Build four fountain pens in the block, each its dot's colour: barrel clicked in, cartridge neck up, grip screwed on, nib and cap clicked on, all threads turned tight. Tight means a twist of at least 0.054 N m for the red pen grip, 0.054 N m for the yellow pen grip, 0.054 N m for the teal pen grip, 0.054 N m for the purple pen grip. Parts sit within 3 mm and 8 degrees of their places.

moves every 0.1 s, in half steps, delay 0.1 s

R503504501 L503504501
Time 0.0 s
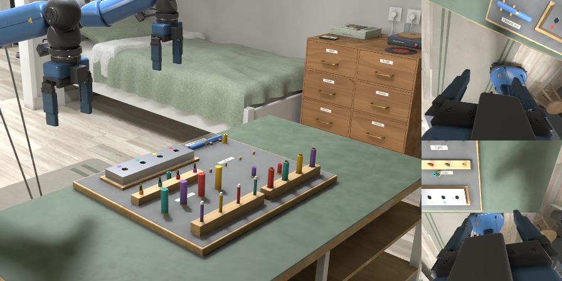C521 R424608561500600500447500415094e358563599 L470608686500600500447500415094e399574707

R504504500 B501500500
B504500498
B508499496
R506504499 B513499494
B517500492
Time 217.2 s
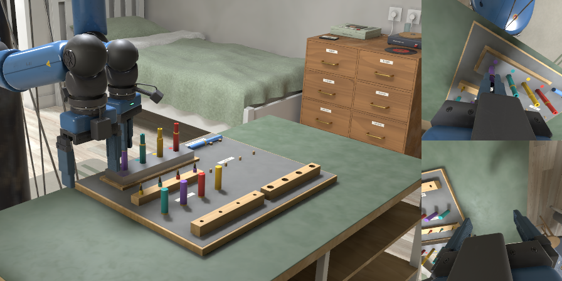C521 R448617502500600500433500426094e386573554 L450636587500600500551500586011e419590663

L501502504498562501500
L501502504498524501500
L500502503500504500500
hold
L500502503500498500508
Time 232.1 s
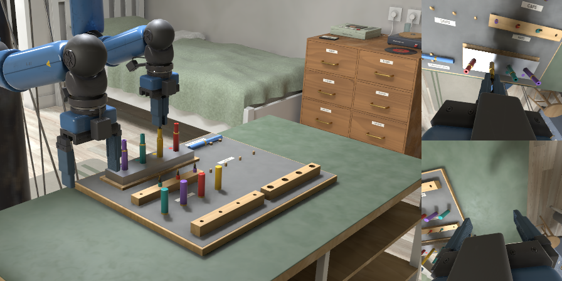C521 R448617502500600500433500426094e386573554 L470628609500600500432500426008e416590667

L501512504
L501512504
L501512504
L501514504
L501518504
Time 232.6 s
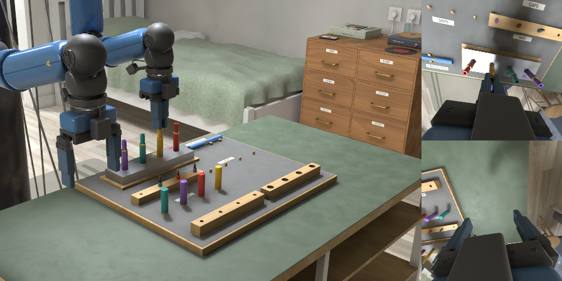C521 R447617502500600500433500426094e386573554 L470630610500600500432500426008e416590668

L501520504
hold
L501516504
L501512504
L501506504
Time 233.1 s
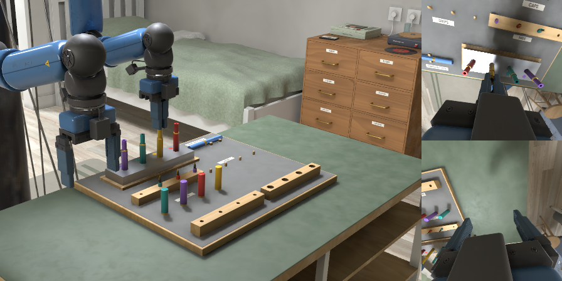C521 R447617503500600500433500426094e386573554 L470630610500600500432500426008e416590668

L501500504
L501498504
hold
hold
L498500504
hold
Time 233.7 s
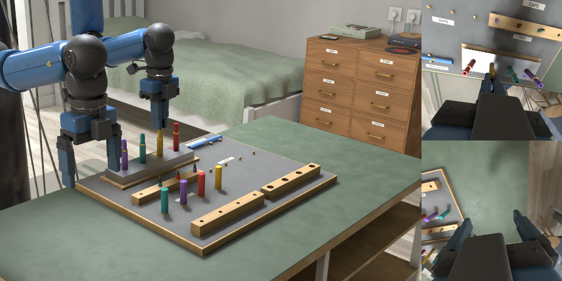C521 R448617502500600500433500426094e386573554 L470630610500600500432500426008e416590668

hold
hold
L500500503500500500516
hold
hold
hold
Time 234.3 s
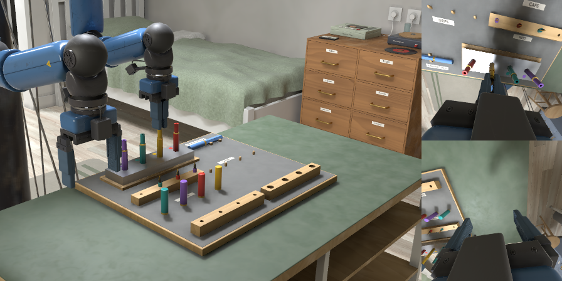C521 R448617502500600500433500426094e386573554 L470630610500600500432500426017e416590668

hold
L512502495
L526502484
L546504468
L564506452
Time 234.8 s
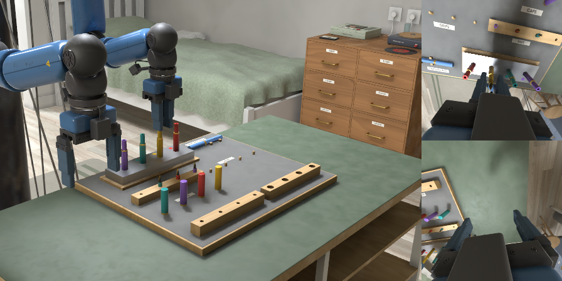C521 R448617503500600500433500426094e386573554 L474629607500600500432500426024e418590666

L575516443
L578528444
L565544457
L545556473
L524552488
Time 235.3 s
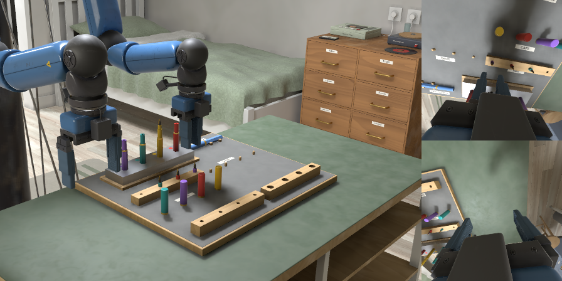C521 R448617502500600500433500426094e386573554 L493637592499600500432500426024e434587651

L509536498
L500520503
L498510504
hold
hold
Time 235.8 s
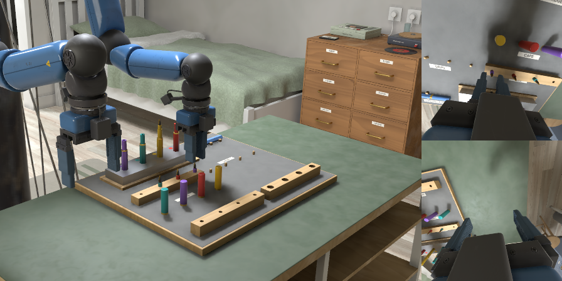C521 R448617503500600500433500426094e386573554 L494644591500600500432500426024e437586649

hold
hold
hold
L500518503
L500536503
L500540503
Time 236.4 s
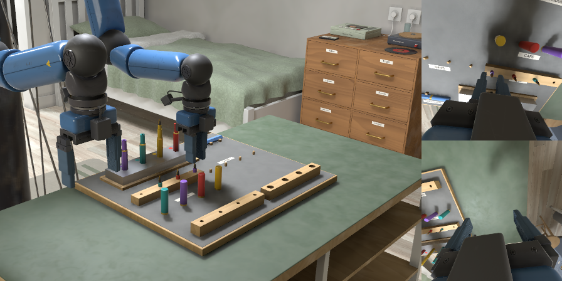C521 R448617502500600500433500426094e386573554 L494645591500600500432500426024e436586649

L500532503
L500518503
hold
hold
L498502504500500500476
hold
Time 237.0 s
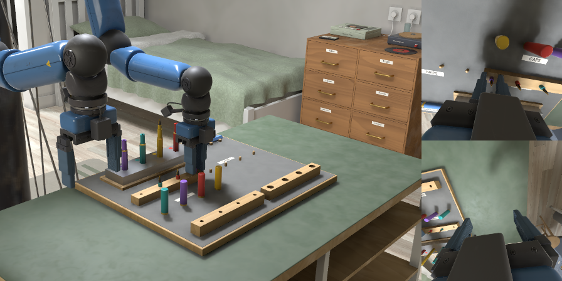C521 R448617502500600500433500426094e386573554 L494652591500600500432500426024e437586648

hold
hold
hold
hold
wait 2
L500486503
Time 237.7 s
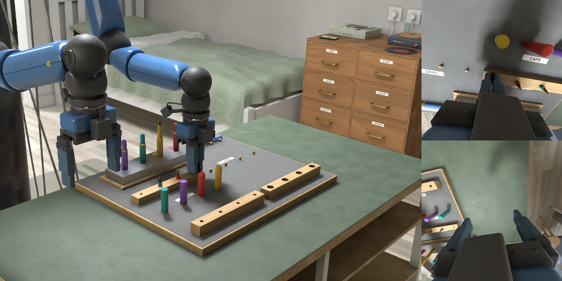C521 R448617502500600500433500426094e386573554 L494652591500600500432500426008e437586649

L497468503
L477450501
L453438500
L433434498
L422438497
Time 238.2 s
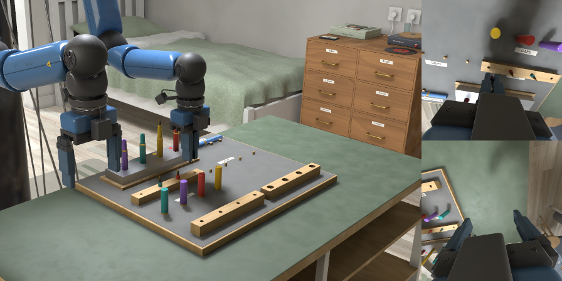C521 R448617502500600500433500426094e386573554 L489641591500600500432500426008e433587651

L415444497
L411450496
L408458495
L408466495
L414482496
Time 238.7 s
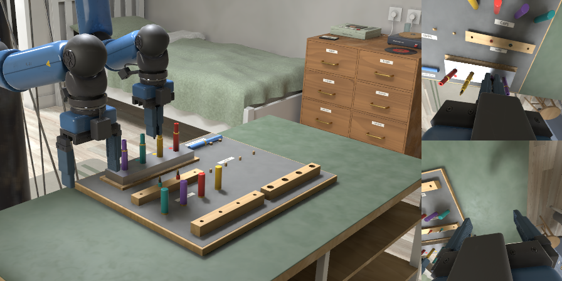C521 R448617502500600500433500426094e386573554 L464625589501600500432501426008e423589658

L425498497
L453512500
L478518502
L494516502
L500508503498500501500
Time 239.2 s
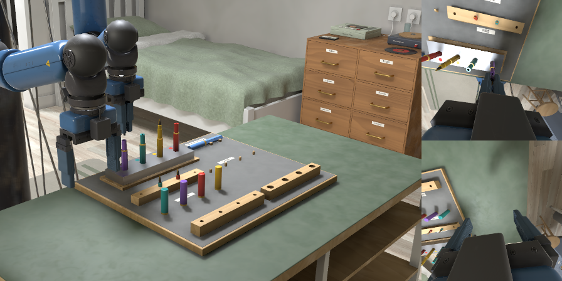C521 R448617502500600500433500426094e386573554 L450625588500600500432500426008e420590661

hold
hold
hold
hold
hold
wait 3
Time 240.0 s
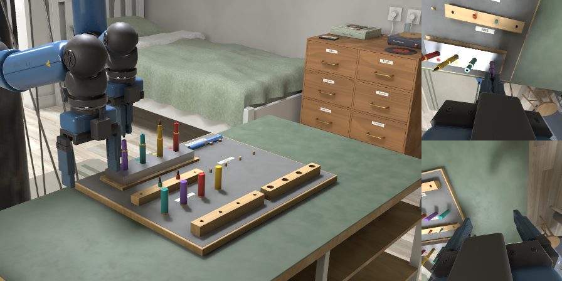C521 R448617502500600500433500426094e386573554 L450626588500600500432500426008e420590661

L501506502
L501510502
L503512503
L501512504
L500512503
L500512503
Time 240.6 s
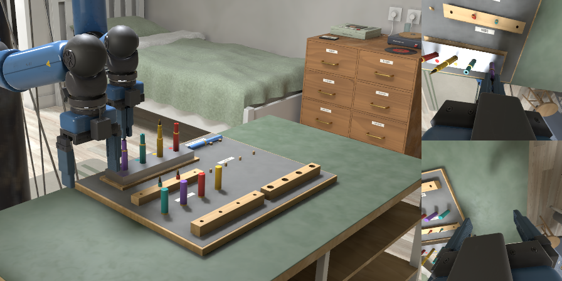C521 R448617502500600500433500426094e386573554 L450628587500600500432500426008e420590662

L501512504
L501512504
L501514504
L501520504
L501520504
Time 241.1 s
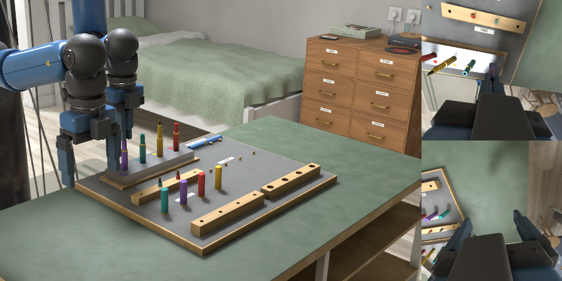C521 R447616503500600500433500426094e386573554 L450630587500600500432500426008e420590662

L501520504
L501516504
L501512504
L501504504
L501500504
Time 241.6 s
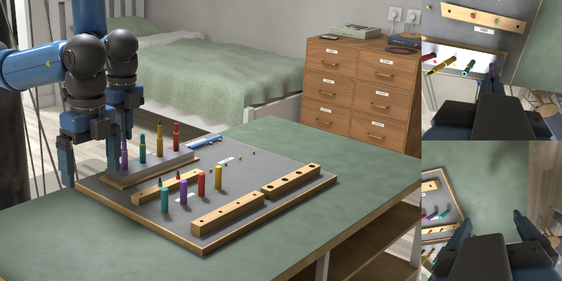C521 R447617503500600500433500426094e386573554 L450630587500600500432500426008e420590662

L501498504
hold
hold
L498500504
hold
hold
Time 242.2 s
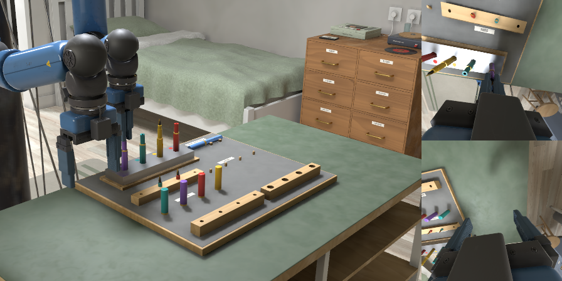C521 R448617502500600500433500426094e386573554 L450630587500600500432500426008e419590662

hold
hold
hold
hold
hold
L500500503500500500516
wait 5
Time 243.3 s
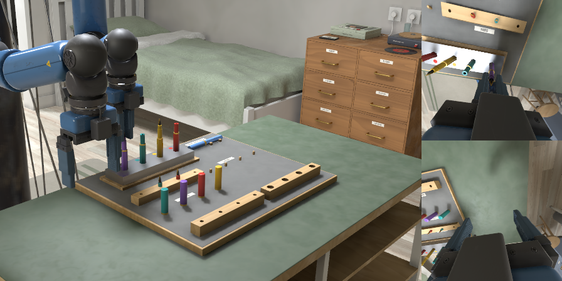C521 R448617502500600500433500426094e386573554 L450630587500600500432500426024e419590662

L504502502
L515502493
L530500480
L551502461
L568510447
